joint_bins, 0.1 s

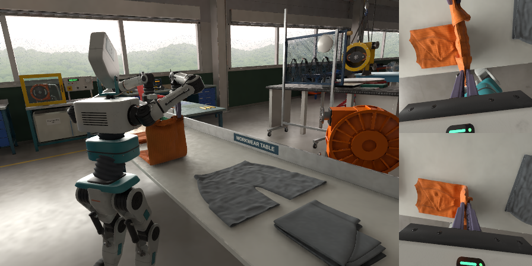R joints 130 47 -109 100 -62 96 -94, 432 -235 1108, 1 0 -100, -57 -82 0, 8. L joints 113 -11 -75 88 112 -101 69, 276 -126 1107, 1 0 -100, -57 -82 -1, 7. Torso joints 361. Base. Camera -1053 -999 1417, 89 37 -25, 37 -93 -5

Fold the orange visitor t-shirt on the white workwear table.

129 131 128 130 127 129 128 13 128 126 128 126 128 128 127 12 128 128 128 130
